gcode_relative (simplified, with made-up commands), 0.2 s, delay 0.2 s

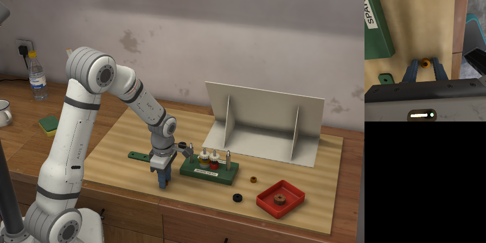R 387 277 25, 0 0 -100, -54 -84 0, 33. Base. Camera 230 -961 1077, 15 82 -55, 98 -19 -2

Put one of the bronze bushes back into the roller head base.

G91 G1 X0.1 Y0.1 Z0.8 A0.0 B0.0 C0.0 S15.0
